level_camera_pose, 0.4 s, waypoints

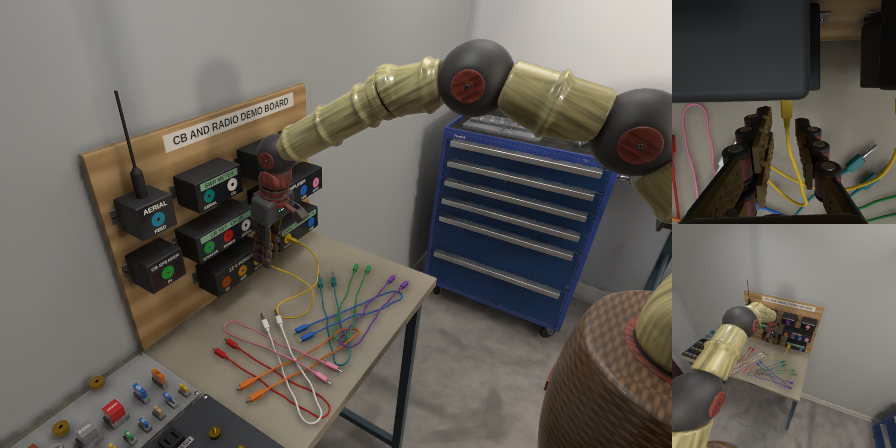R -162 614 870, -16 98 10, 55 0 84, 22. Camera 743, 0 52 86, 100 -1 0
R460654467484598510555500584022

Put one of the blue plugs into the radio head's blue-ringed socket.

R470639450484599504520500598019
